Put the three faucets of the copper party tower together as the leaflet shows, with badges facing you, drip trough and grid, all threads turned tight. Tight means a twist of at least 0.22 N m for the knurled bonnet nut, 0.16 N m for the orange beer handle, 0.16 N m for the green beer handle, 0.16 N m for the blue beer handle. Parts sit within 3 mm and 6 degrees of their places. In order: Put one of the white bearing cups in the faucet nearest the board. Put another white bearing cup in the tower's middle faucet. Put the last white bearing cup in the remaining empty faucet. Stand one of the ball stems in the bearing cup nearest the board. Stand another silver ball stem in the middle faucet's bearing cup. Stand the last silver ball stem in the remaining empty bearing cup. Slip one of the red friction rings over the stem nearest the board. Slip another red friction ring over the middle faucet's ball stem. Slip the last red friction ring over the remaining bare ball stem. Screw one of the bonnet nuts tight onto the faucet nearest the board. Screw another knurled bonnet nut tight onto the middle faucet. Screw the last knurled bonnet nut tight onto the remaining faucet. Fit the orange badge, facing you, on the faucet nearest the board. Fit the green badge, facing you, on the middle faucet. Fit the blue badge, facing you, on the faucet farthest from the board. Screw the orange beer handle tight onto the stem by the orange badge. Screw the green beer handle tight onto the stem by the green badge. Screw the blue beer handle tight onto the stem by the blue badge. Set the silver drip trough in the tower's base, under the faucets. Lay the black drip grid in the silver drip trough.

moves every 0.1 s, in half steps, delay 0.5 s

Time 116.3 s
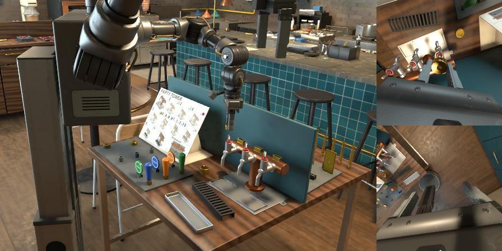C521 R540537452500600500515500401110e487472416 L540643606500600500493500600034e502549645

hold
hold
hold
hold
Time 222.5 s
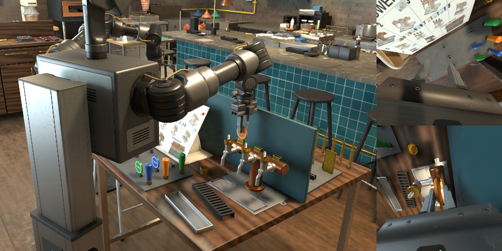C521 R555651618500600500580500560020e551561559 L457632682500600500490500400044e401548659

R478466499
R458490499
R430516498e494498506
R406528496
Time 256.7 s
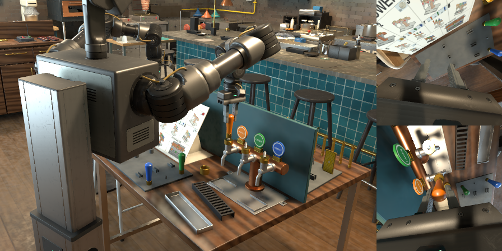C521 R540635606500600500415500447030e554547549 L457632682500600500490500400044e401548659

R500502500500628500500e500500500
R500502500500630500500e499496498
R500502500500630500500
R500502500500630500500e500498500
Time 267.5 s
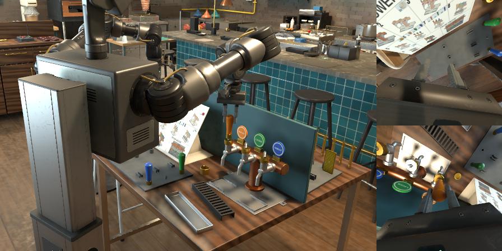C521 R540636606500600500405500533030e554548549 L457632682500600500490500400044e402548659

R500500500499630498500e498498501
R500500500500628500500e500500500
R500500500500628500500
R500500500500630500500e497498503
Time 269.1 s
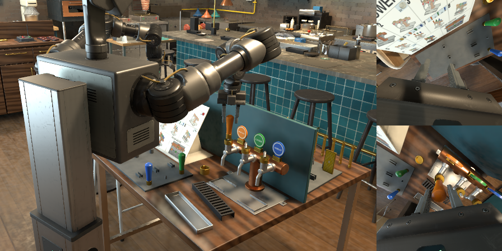C521 R540636606500600500599500489039e554549549 L457632682500600500490500400044e401548658

R500500500500372500500
R501500497500370500500
R502498499500370500500
R500498500500370500500e500498500
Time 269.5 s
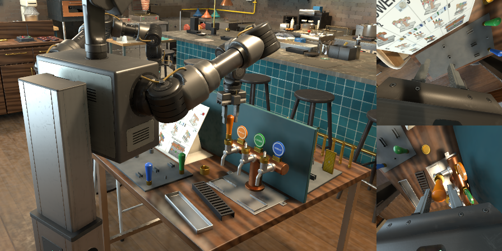C521 R540636606500600500586500551039e553546549 L457632682500600500490500400044e402548659

R500500500500370500500
R500500500500372500500e506508498
R500500500500370500500
R500500500500370500500e504506499
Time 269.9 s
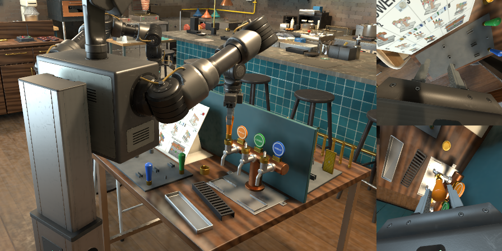C521 R540636606500600500514500599039e550541550 L457632682500600500490500400044e401548658

R500500500500370500500
R500500500501372502500e504504499
R500500500500370500500
R500500500500372500500e502502499
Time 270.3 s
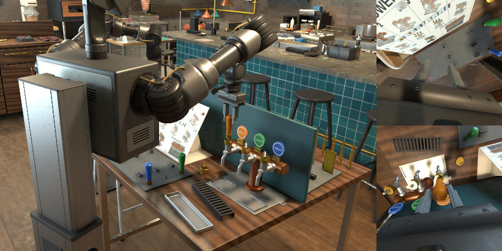C521 R540636606500600500440500580039e550541550 L457632682500600500490500400044e402548659

R498500501500372500500
R498498501501372502500e502504499
R498500501500370500500
R500500500500370500500e502504499
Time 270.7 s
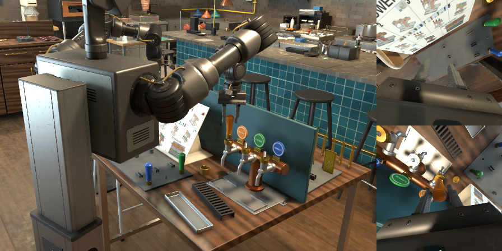C521 R540636606500600500400500492039e550541550 L457632682500600500490500400044e402548659

R499498498500378500479
R499498498500420500500
R500500500500466500500
hold
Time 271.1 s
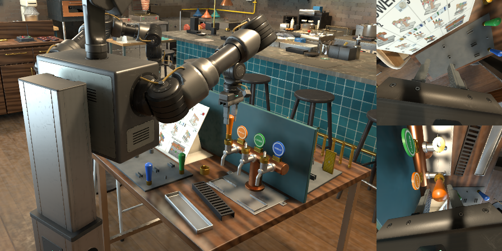C521 R540636606500600500443500418039e550540550 L457632682500600500490500400044e401548659

hold
hold
R501500502500550500500
R501500502500598500500
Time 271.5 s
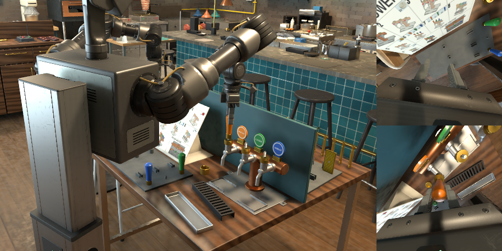C521 R540636606500600500508500400030e549540550 L457632682500600500490500400044e401548658

R501500502500626500500
R501500502500628500500
R501500502500630500500
R501500502500632500500
R501500502500630500500e510518499
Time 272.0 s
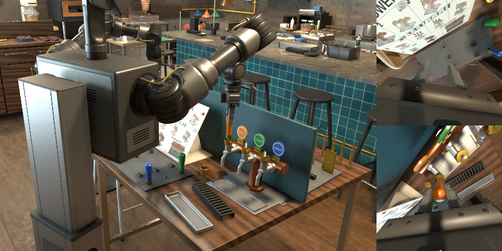C521 R540636606500600500499500400030e550540550 L457632681500600500490500400044e402548658

R501500502500630500500e502502499
R501500502500628500500
R501500502500630500500e500500500
R503500501500628500500
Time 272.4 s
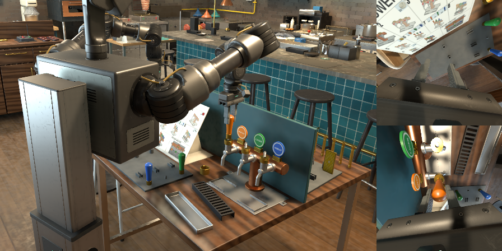C521 R540636606500600500423500436030e553546550 L457632681500600500490500400044e401548658

R503500501500628500500e498496501
R503500501500628500500e498498501
R500500500499628498500e496492501
R502500499500628500500e498496501
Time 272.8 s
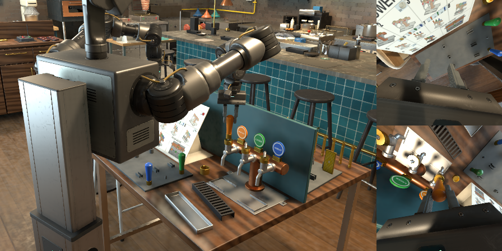C521 R540636606500600500402500518030e554548550 L456632681500600500490500400044e401548659

R502500499500628500500
R500500500500628500500e499502503
R500500500500628500500
R500500500500626500500e496494501
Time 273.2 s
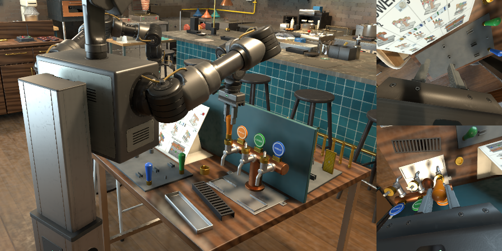C521 R540636606500600500442500582030e554548549 L456632681500600500490500400044e401548659

R500500500498626501500
R500500500500628500500e496494501
R500500500500628500500e499500503
R500500500500626500500e501502502
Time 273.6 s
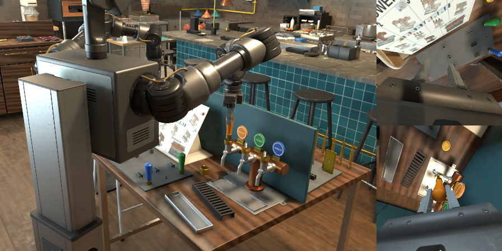C521 R540636606500600500527500596030e554548549 L456632682500600500490500400044e401548659

R500500500500620500500e499500503
R500500500498584501500
R499500498498540501500
hold
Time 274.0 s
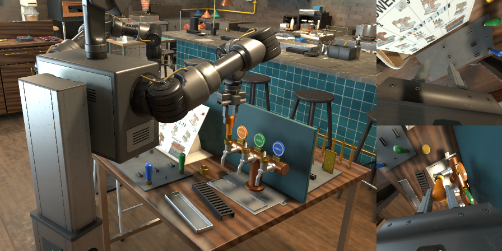C521 R540636606500600500595500531030e554548549 L457632682500600500490500400044e402548659

hold
R500500500502506499514
hold
hold
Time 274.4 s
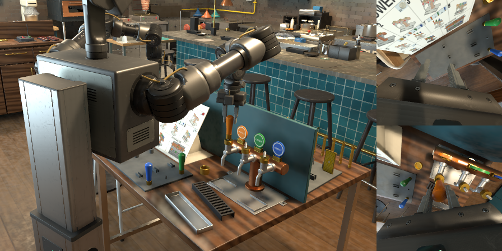C521 R540636606500600500592500460031e554548550 L457632682500600500490500400044e401548659

hold
hold
hold
R498496501
